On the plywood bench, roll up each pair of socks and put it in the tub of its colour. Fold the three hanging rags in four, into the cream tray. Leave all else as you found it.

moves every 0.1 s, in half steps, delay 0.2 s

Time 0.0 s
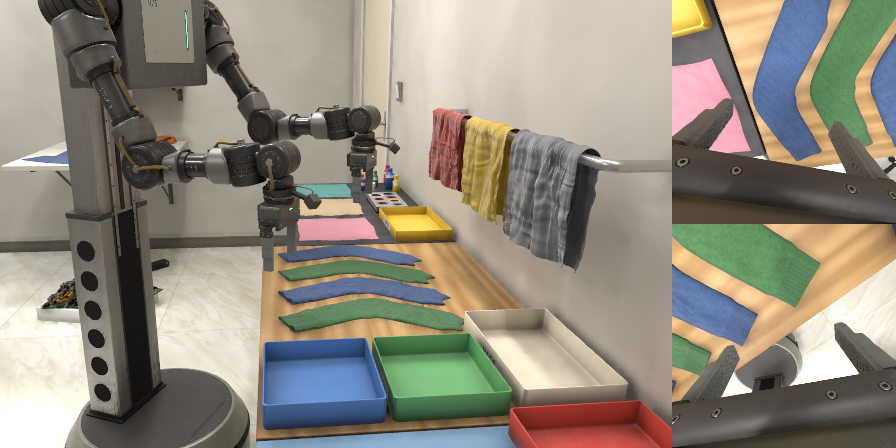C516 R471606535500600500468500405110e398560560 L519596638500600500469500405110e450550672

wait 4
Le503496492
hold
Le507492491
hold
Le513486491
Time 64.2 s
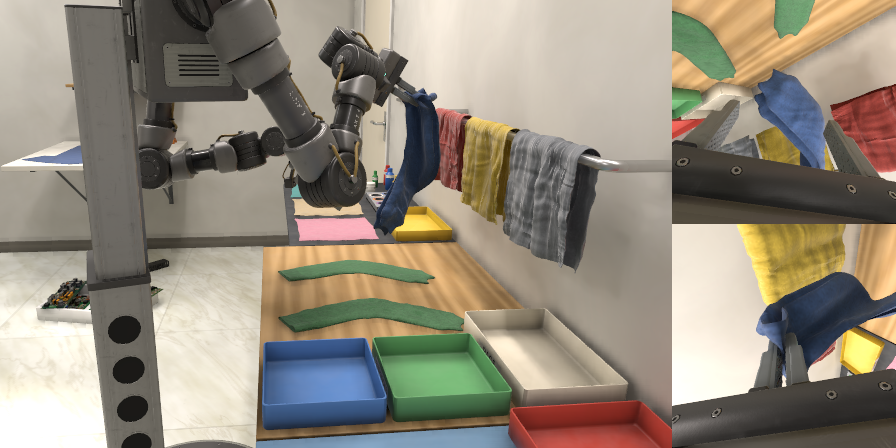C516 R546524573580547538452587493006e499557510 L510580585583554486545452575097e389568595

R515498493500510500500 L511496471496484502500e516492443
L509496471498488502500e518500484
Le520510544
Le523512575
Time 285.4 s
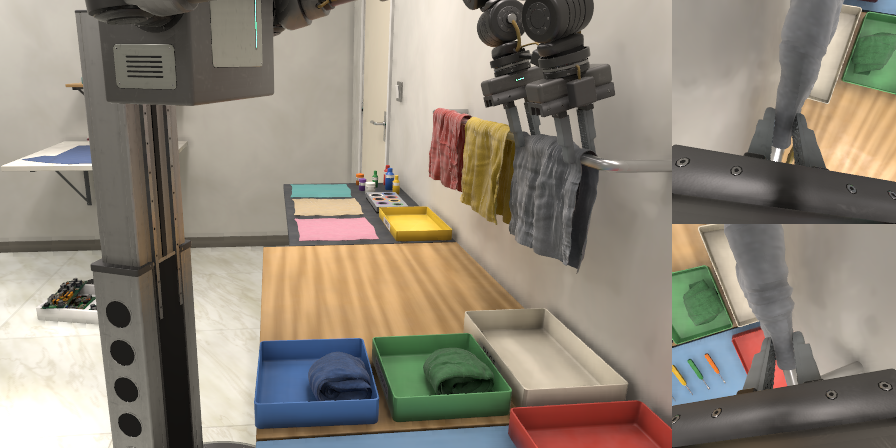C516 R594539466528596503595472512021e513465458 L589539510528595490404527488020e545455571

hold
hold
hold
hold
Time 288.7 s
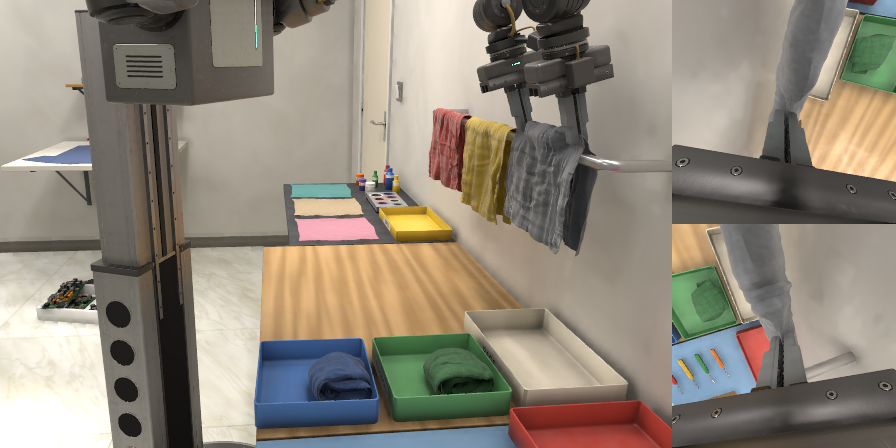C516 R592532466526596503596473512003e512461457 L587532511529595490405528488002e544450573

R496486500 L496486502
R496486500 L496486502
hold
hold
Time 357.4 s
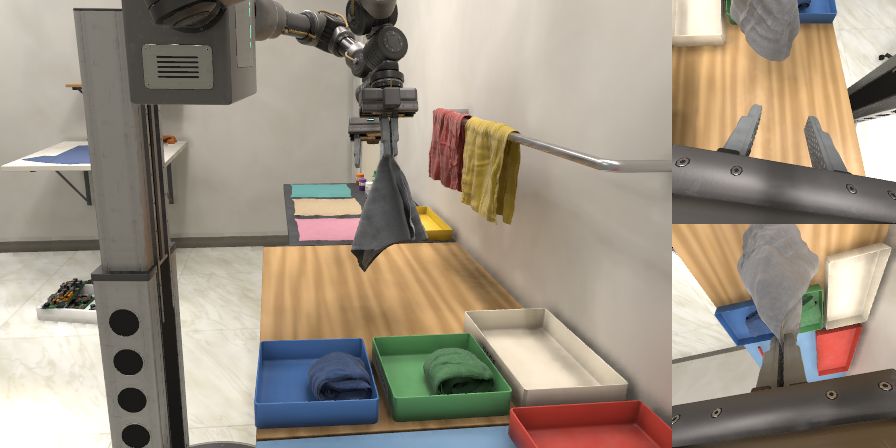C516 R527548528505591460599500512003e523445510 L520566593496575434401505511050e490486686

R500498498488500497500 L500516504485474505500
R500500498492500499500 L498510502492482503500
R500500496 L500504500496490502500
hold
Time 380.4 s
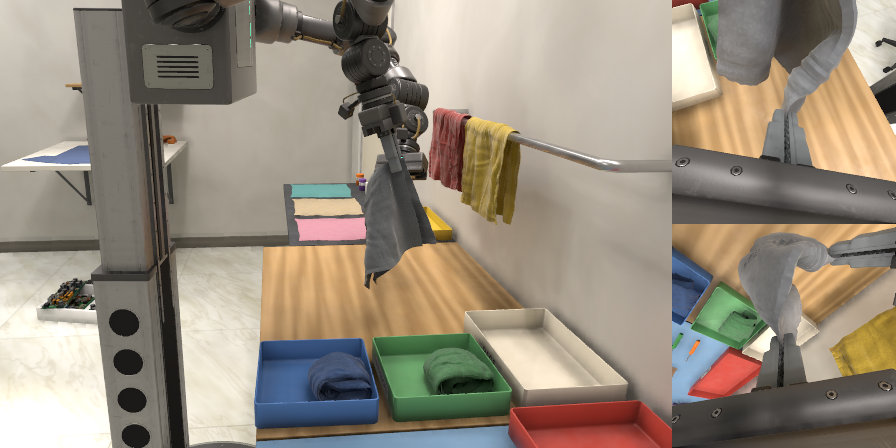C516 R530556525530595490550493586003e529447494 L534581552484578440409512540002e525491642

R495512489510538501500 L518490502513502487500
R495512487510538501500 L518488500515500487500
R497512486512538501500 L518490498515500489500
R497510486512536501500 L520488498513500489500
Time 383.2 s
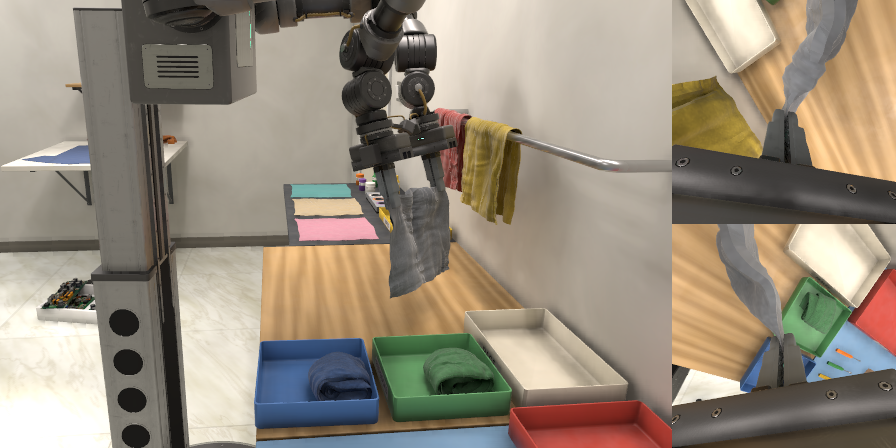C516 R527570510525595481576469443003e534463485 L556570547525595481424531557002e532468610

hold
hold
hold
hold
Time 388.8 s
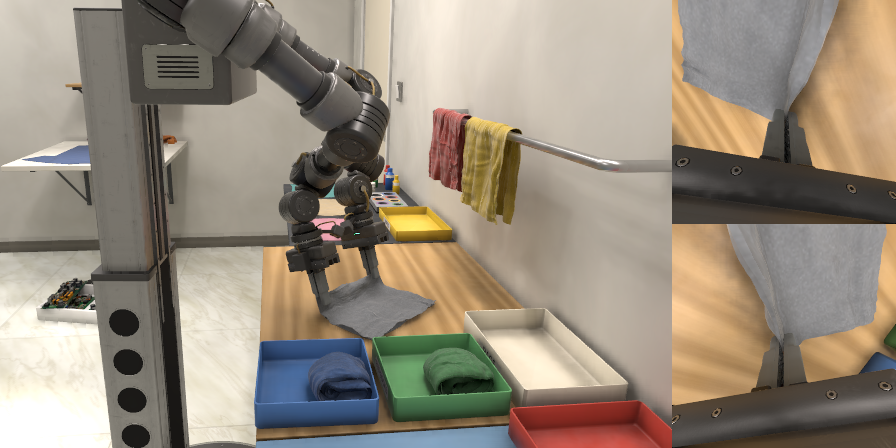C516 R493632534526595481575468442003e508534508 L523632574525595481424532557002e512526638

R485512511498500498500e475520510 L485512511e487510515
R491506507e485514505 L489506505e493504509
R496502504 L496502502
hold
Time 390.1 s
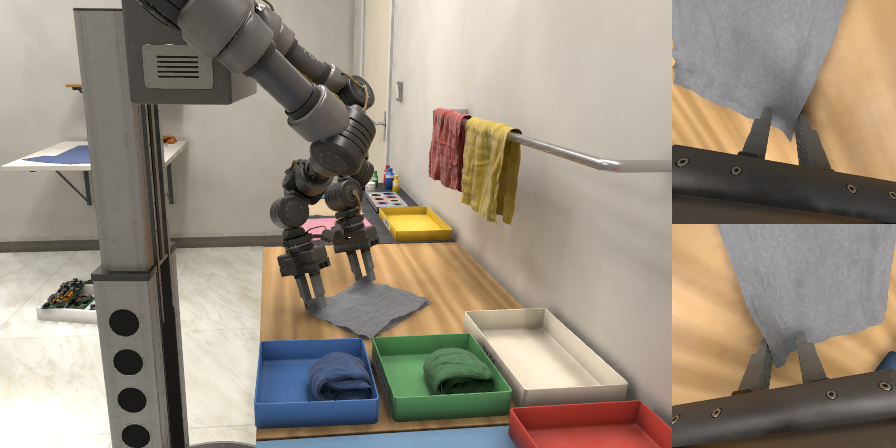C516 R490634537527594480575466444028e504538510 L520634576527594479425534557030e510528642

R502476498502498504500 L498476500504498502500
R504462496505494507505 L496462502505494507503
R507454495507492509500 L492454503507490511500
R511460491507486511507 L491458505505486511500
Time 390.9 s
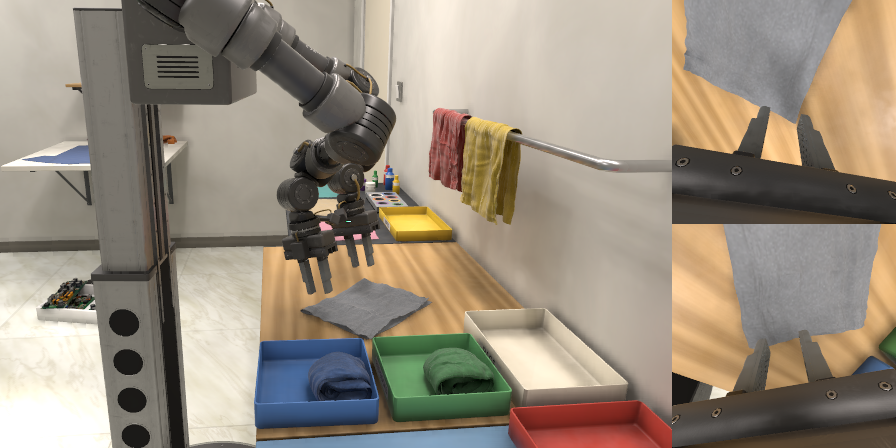C516 R493624535522597488584475452035e513531501 L517624577521597487416525548037e513523642

R539490488505466507500 L486488495501468508500
R543490488504464504500e535464451 L485490492499466506500
R545492488504464504500e533462451 L483492488499464506500
R545494490504462504505e529462453 L483494486499464506505
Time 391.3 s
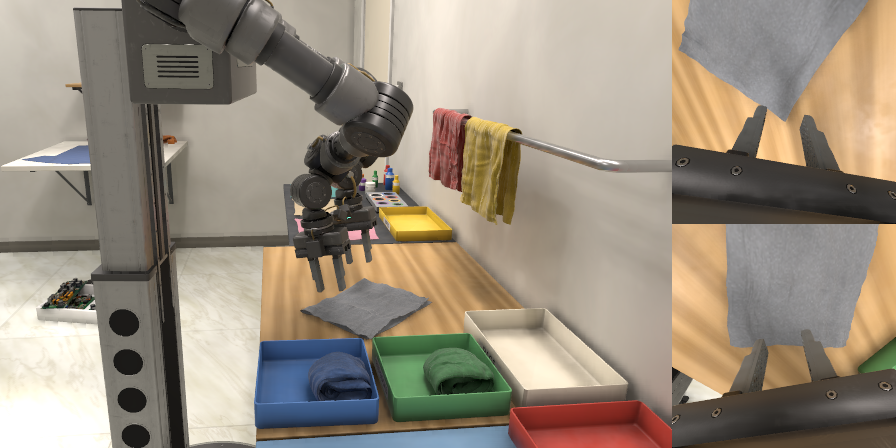C516 R500622533520598496594480471040e520525492 L514621577519598491407520530040e514523639

R545494492506462505500 L483496484499462508500
R543496494503462506500 L486498483497462506500
R541496496503464506500 L488498481497464506500
R538498498501464506505 L488498483497466506504
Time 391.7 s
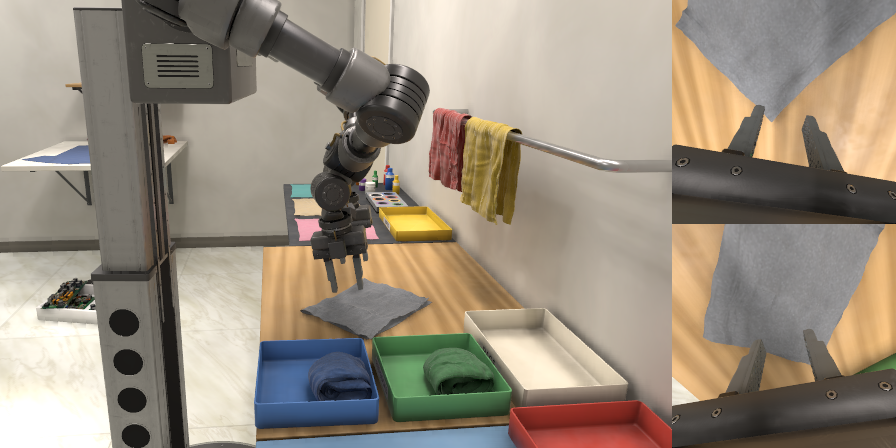C516 R509621531517599503598483494045e525519483 L511620574516599494402517506045e514526634

R536500499501466506500 L488500483497466506500
R534502501501466506500e508486479 L488502483497468506503
R532504499501466506500 L490506481497468506500
R530508501501468506504 L490508481497468506500
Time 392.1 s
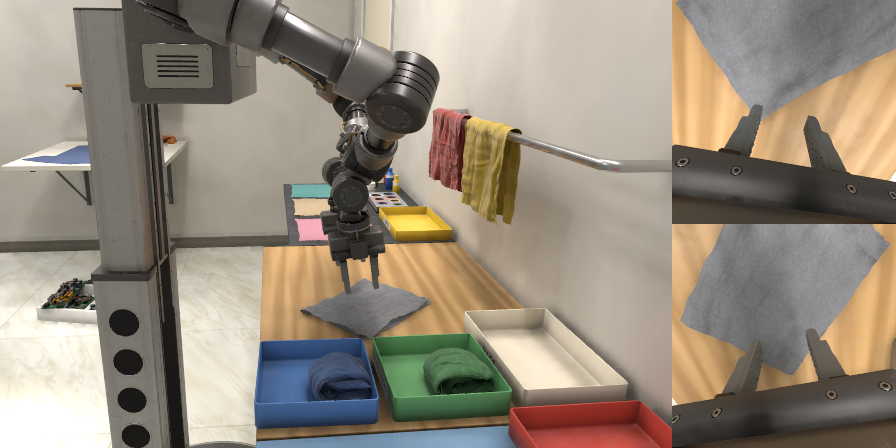C516 R516620531511599507598488517050e527514479 L509620570514599496402513483052e513529630

R530510501499468506500e499502488 L490510479497466506500
R528510503499468506503e497508492 L492510479497468506505
R526512504499468506500 L492512479496468504500
R528514505499466506500 L492514477496468504500e494514483
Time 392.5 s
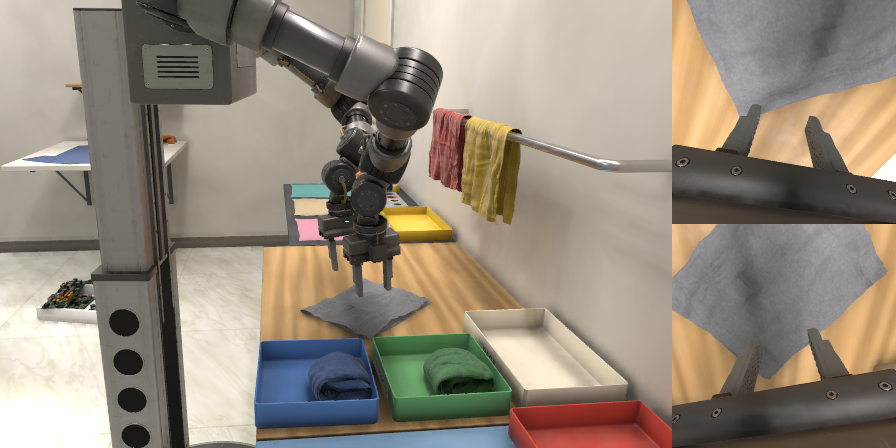C516 R522622531505599510592491538057e527514476 L507622567510599497408509462057e512533626

R526518504497466506500 L494518479496468504500
R525518506497468506505 L494520477496468504504
R523520508497468506500e492514523 L494522475496468504500
R523522508498468504500e488524519 L497522474496468504503
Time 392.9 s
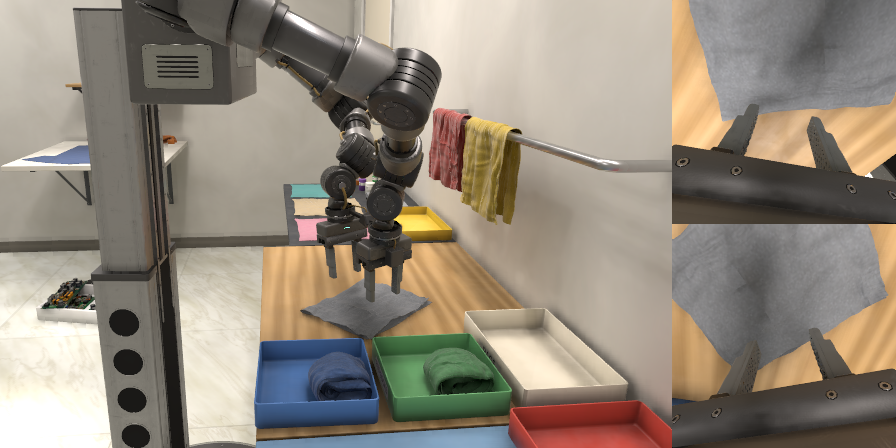C516 R527625532499600509582495557061e527514480 L506625562509600496418505443061e510536623

R521524508498468504500e486530523 L497524474496468504500
R520524506498470504504e487522527 L498522478496470502500
R516520504498476504500e489514529 L498518482496476502500
R508512505498484502500e494508524 L499512490498484502500
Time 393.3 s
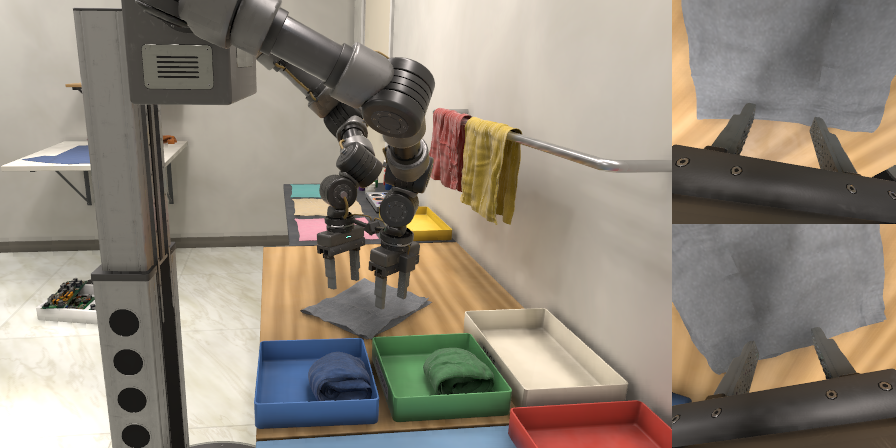C516 R531630533494600507568499573066e525519485 L505630557507600495431502427064e507540620

R504506502
L500502498500498500503
hold
hold
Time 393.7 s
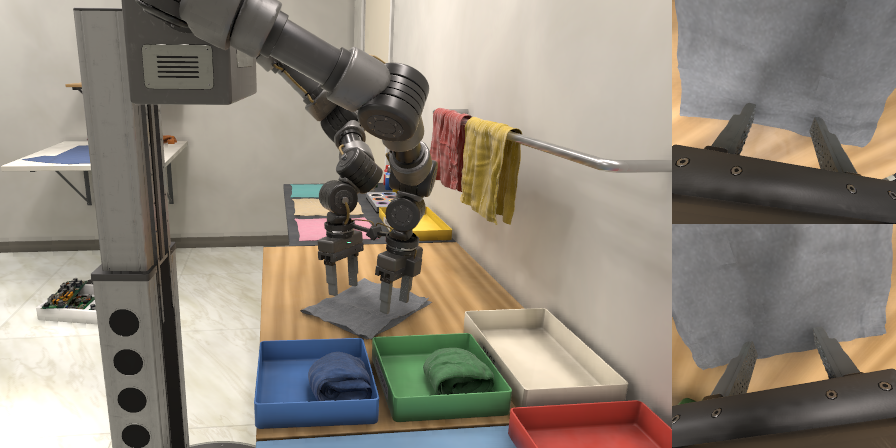C516 R532632534493600506563500578066e524520487 L505632556507600495437500422064e506542619

hold
hold
R500504502500502500500 L498504502
R500508502500504500500 L498510502498502500500
R498516502 L498518504498504500500
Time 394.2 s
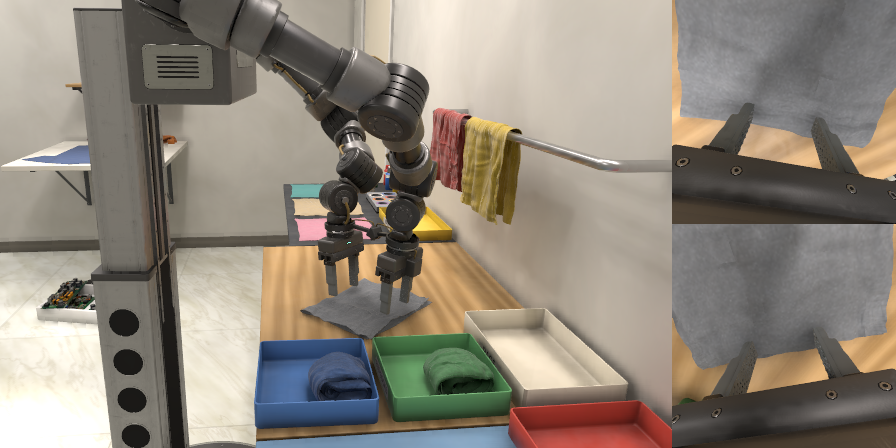C516 R532632534493600506563500578066e524520487 L506631556507600495437500423067e506542619

R498520500500504500500 L499522506500504500500
R498520500e486524503 L499520506
R500514500e488524501 L500516504500502500500
R498510500
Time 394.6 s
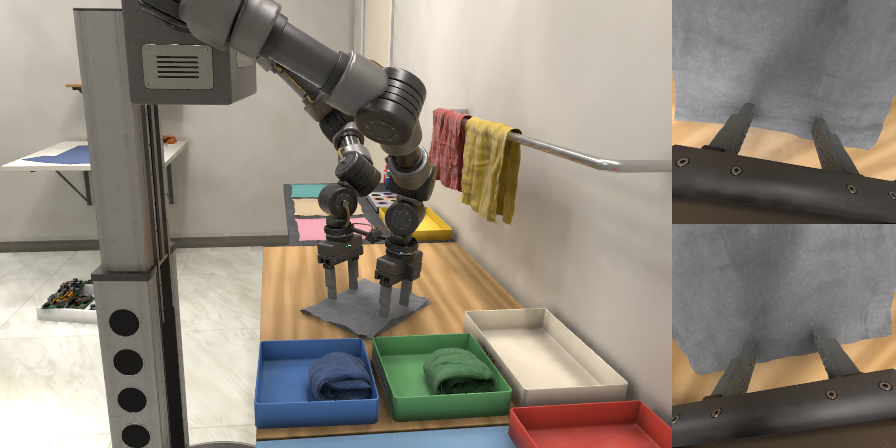C516 R532635534493600506565500576066e522523489 L505635557507600494435500424067e504543620

L500504502500500500497
R500500500
L500500500500500500500
hold
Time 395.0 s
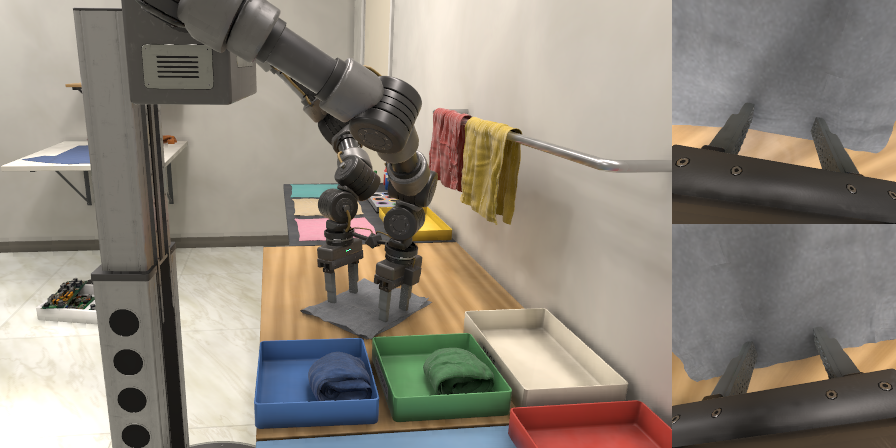C516 R532637534493600506565500576066e521525488 L505637557507600494435500424064e504543620

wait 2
L500500500
R500502500 L500502500500500500503
R500506500 L500504500
L500506500
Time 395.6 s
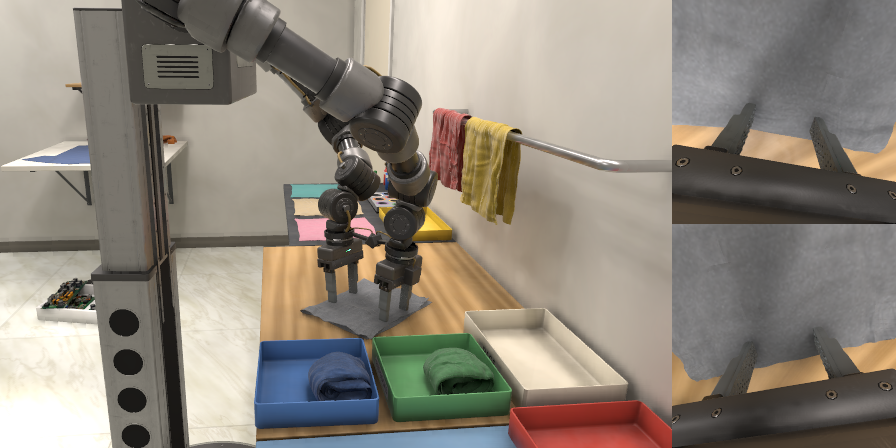C516 R532636534493600506565500576066e521525488 L505637557507600494435500424064e504543620

R498506500 L500506500500500500497
L500506500
hold
hold
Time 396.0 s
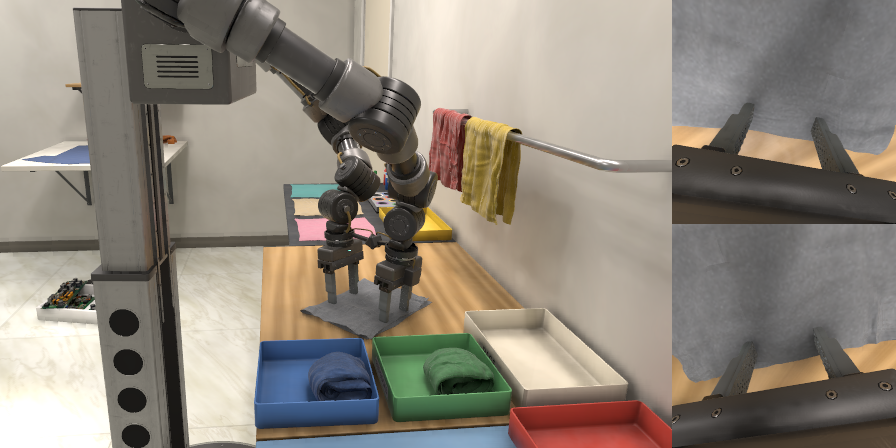C516 R532637534494600506565500576066e520525489 L505637557507600494435500424066e504543620

R498506500500500500492 L500506500500500500494
hold
R498504500 L500504502500500500497
hold
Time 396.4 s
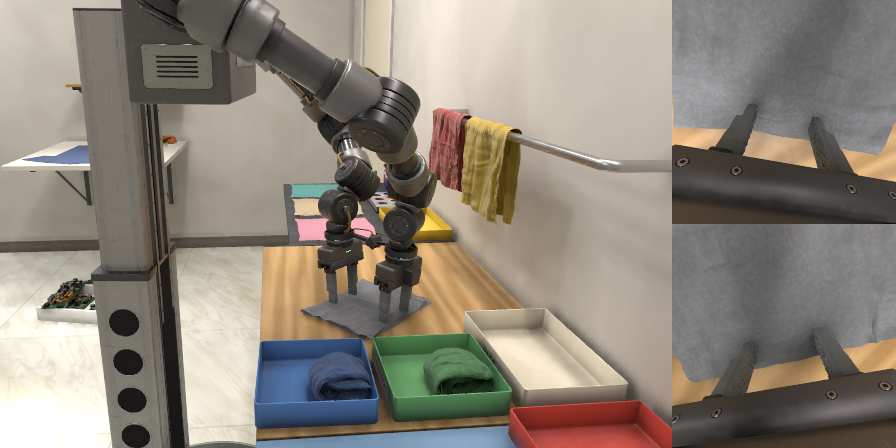C516 R532637534494600506565500576066e520525489 L505637557507600494435500424059e504543620

hold
hold
R500504500500500500492 L500506502500500500494
hold
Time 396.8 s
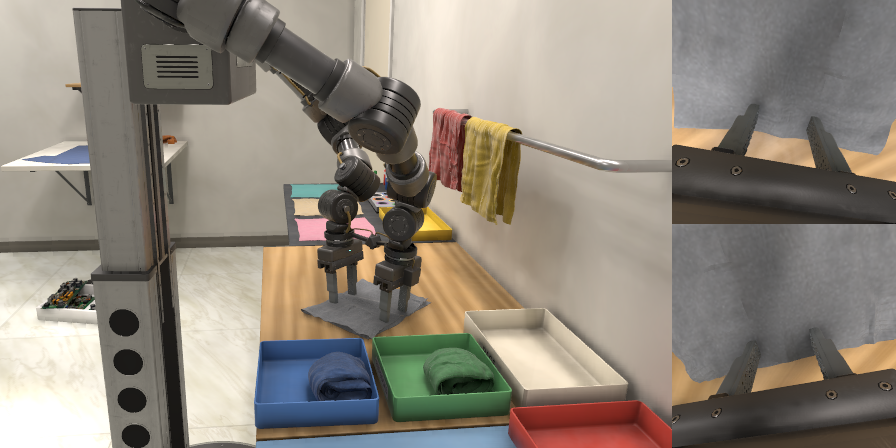C516 R532637534494600506565500576058e521525489 L505637557507600494435500424056e504543620

R500504500500500502497 L500504502500500500497
R500506500
R500506500500500500494 L500506502500500500493
R500504500
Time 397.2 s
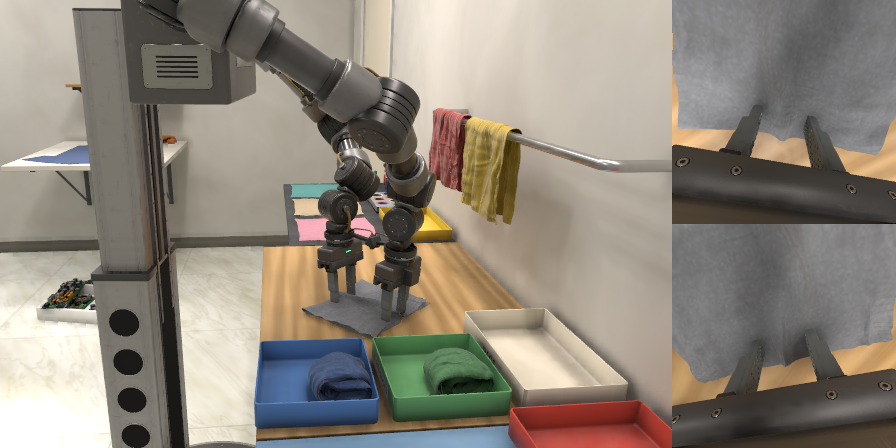C516 R532637534494600505565500576048e520525489 L505637557507600494435500424048e504543620

R500504498500500500497
hold
R500506500500502502493 L500504502500500502492
hold
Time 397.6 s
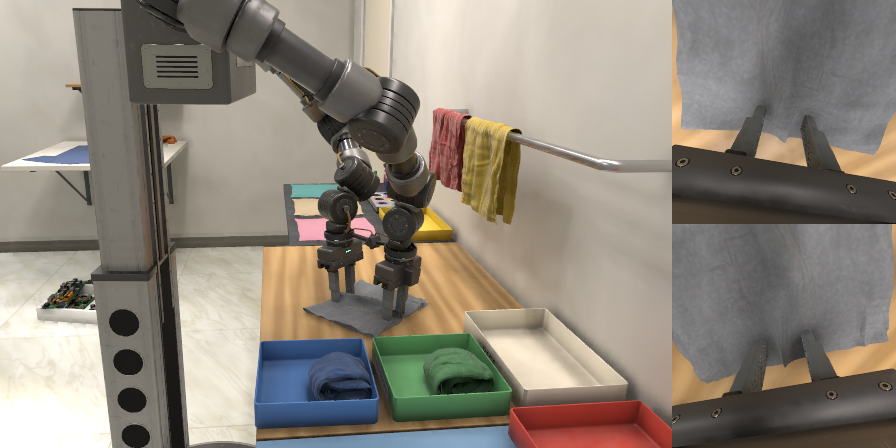C516 R532637535494600506565500576040e520525489 L505637557507600494435500424041e504543620

R500504500500500500500 L500506502500500500497
hold
R500504498500500500492 L500506500500500500494
hold
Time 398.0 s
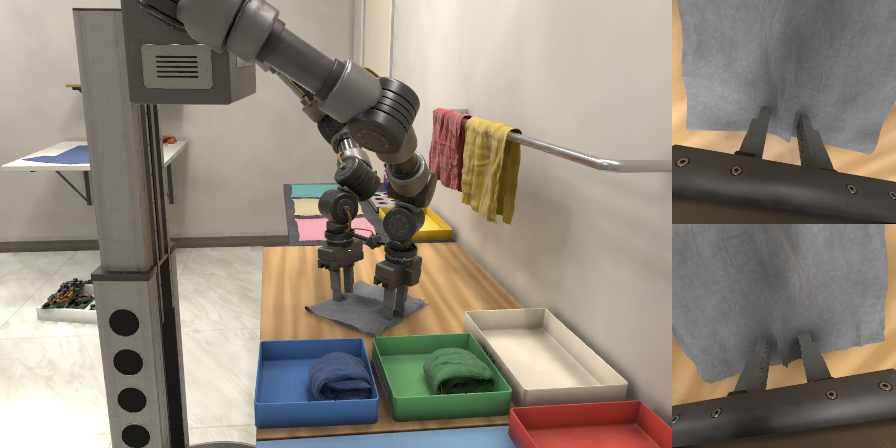C516 R532637535494600505565500576033e520525489 L505637557507600494435500424031e504543620

R500506498 L500504502500500500497
hold
R500504498500500500490 L500506502500500500493
hold
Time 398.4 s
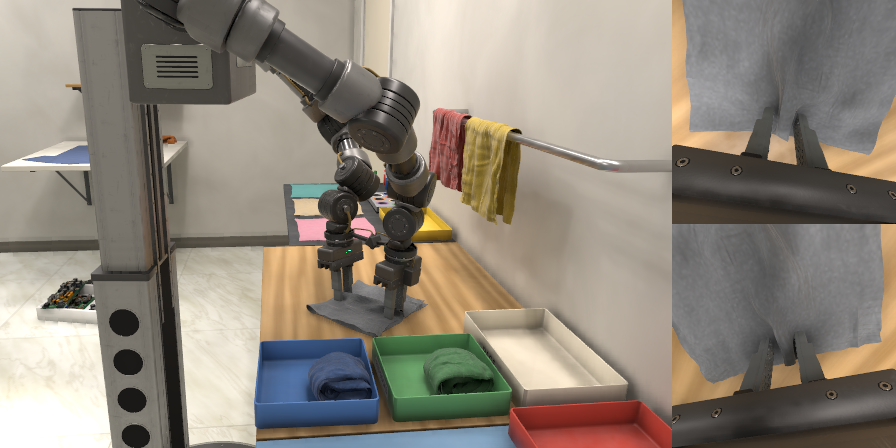C516 R532637535494600506565500576025e520525489 L505637557507600494435500424024e504543620

hold
hold
R502506500500500500493 L500504502500500500491
hold
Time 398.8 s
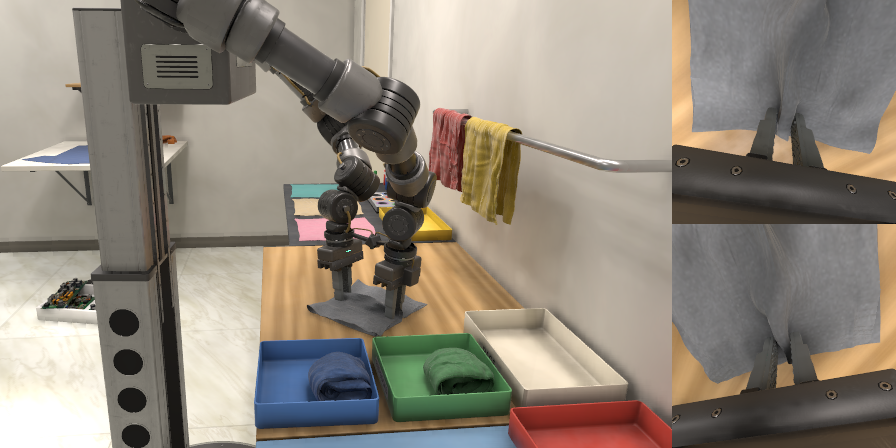C516 R532637534494600505565500576016e520525489 L505637557507600494435500424018e504543620

hold
R500504500 L500506502
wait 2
R502506498500500500495 L500506502502500502495
R502506500500500500495 L500506502500500502495
R502504500500500500495 L500506502500500500500
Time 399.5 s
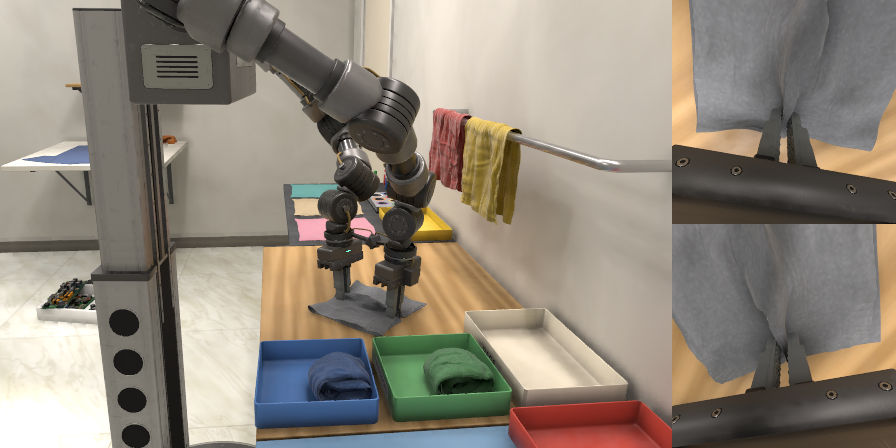C516 R532637534494600505565500576010e520525489 L505637557507600493435500424009e504543620

hold
hold
R502506498
R502506498500500500490 L502504502500500500490
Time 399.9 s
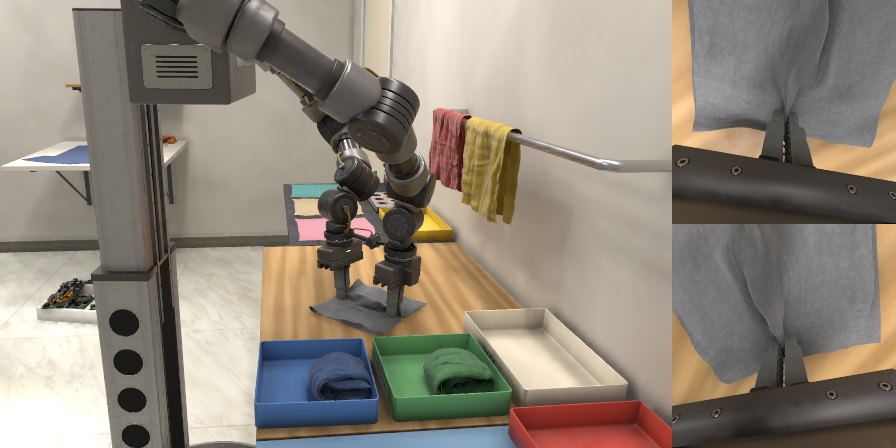C516 R532637535494600505565500576004e520525489 L505637557507600493435500424004e504543620

hold
R502504498 L502506502
hold
hold
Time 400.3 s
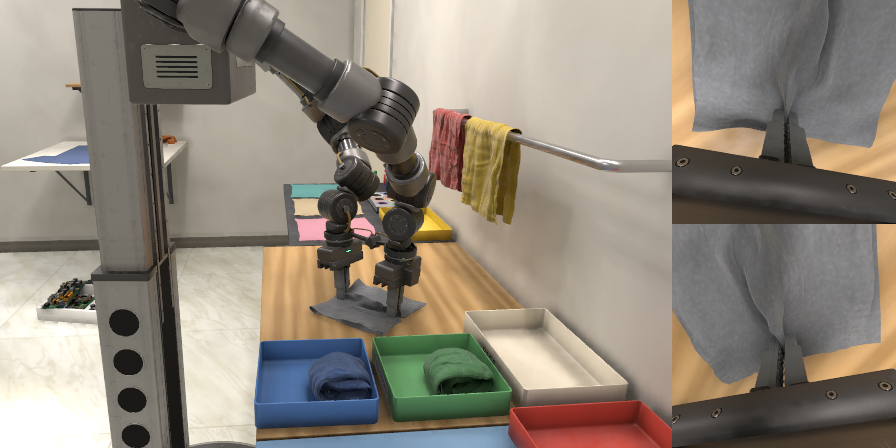C516 R532637535494600505565500576004e520525489 L505637557507600493435500424003e504543620

R502506498
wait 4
R502496498 L502496502502500500500
R502486498 L502486502502498500500
R502472500 L500472502
R500462500 L500460500
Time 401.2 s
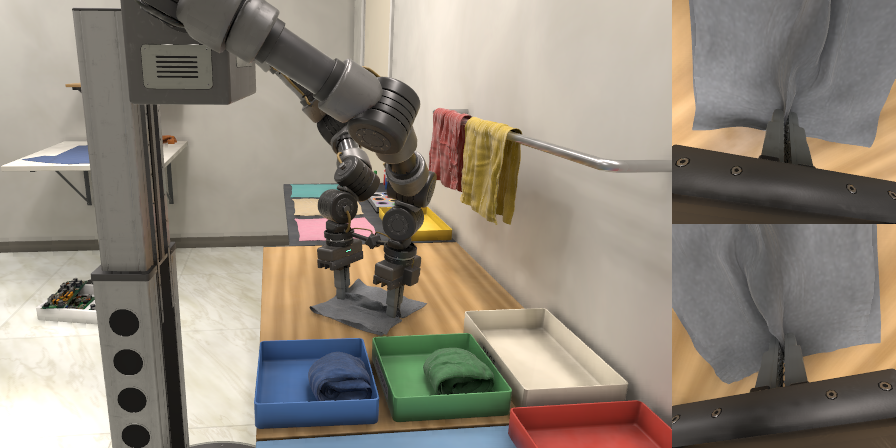C516 R532636535494600505565500576004e520525489 L505637557507600494435500424003e504543620

R500454500500498502500 L498456500
R500454500 L500454500
R500454498500500500500 L500456500
R500456498 L502456500e520478496
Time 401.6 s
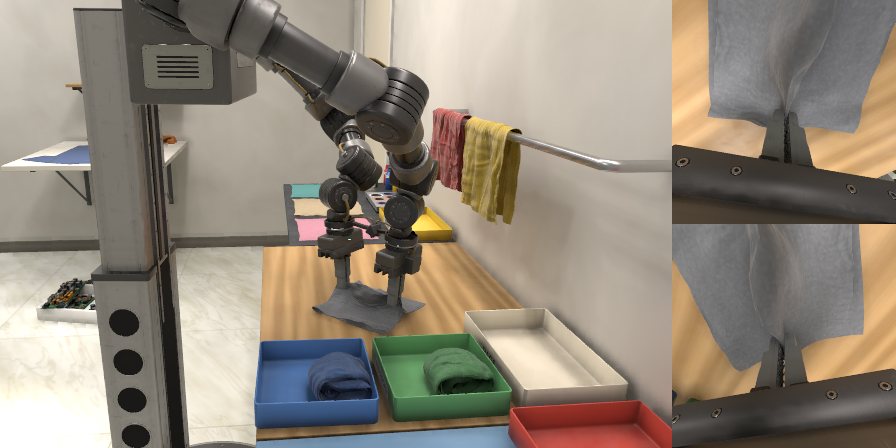C516 R532629534493600505565500576004e523521486 L505629557507600494435500424003e505542621

R502454500 L502454500502502500500e531466489
R504454500502502500500 L504452500e540456484
R506452501504502498500 L508452501504502498500e544448478
R508452499504504496500 L510454503504502498500e545444476
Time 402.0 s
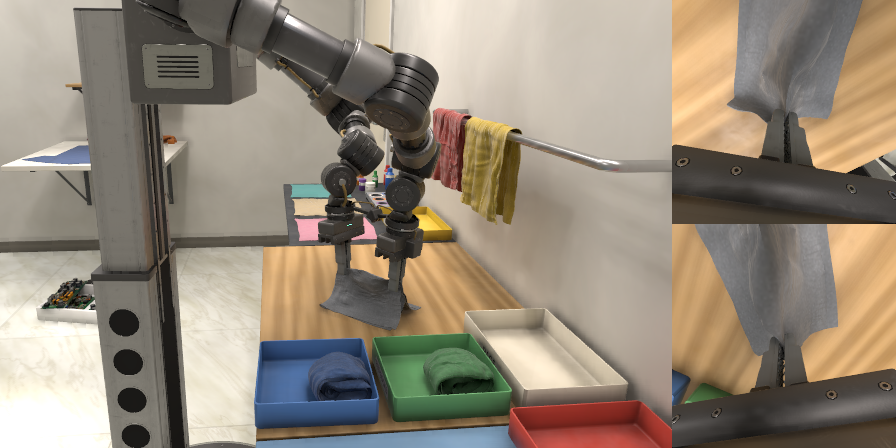C516 R532620534494600505565500576004e526516482 L506620557507600494435501424003e509537620

R508454499504504496500 L512456503506504497500e543442472
R508458499504504496500 L512458505506506497500e541440472
R510462501504506496500 L514460503506506497500e537440471
R510466499504506496500 L514464503506506497500e535440471
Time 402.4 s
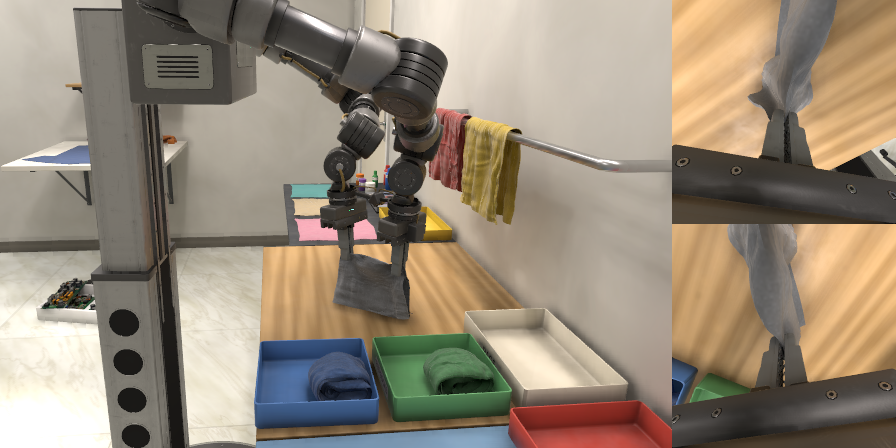C516 R534610534496600509567496574004e529509477 L508611558510600498433505426003e519524615

R510470499504506496500 L516468504506506497500e531442471
R514470497507506495500 L518472504506506497500e529442471
R516470498507508495500 L522472504507506495500e525440468
R517472496507508495500 L526472504507508495500e523438470
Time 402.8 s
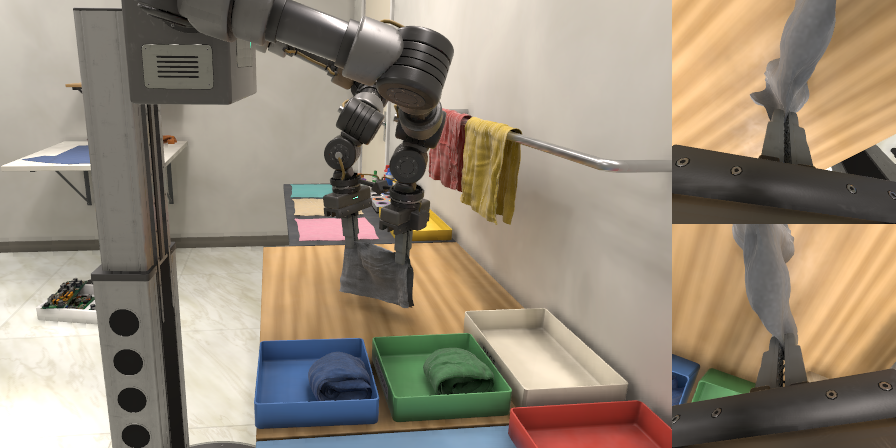C516 R536604534500599512570492571004e530505473 L511604559512599501430509429003e525513609

R521474494507510493500 L530472503507510493500e516450475
R523474494507510491500 L532474503507512493500e512460481
R525476494507512491500 L534476503507512493500e512456479
R527476493509514491500 L538476504509512491500e513452473
